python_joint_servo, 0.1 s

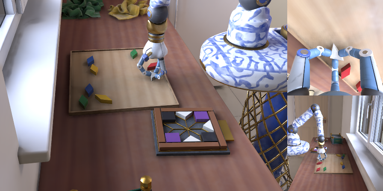R joints -2 41 -17 133 60 14 -5, 377 -72 18, 1 1 -100, 41 -91 0, 20, tips 0 -19 132, 15 8 132, -16 9 132. Torso joints 567. Base. Camera 640 1050 667, -17 -82 -54, -98 18 3
arm.servo_j([-0.042, 0.711, -0.299, 2.320, 1.051, 0.239, -0.079])
arm.gripper.move(0.020)
arm.move_thumb(0.000, -0.019, 0.132)
arm.move_index(0.015, 0.008, 0.132)
arm.move_middle(-0.016, 0.009, 0.132)
torso.move(0.567)
base.move(0.000, 0.000, 0.000)

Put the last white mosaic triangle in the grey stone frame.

arm.servo_j([-0.076, 0.689, -0.337, 2.328, 1.024, 0.264, -0.049])
arm.gripper.move(0.005)
arm.move_thumb(0.000, -0.016, 0.131)
arm.move_index(0.011, 0.007, 0.130)
arm.move_middle(-0.011, 0.007, 0.130)
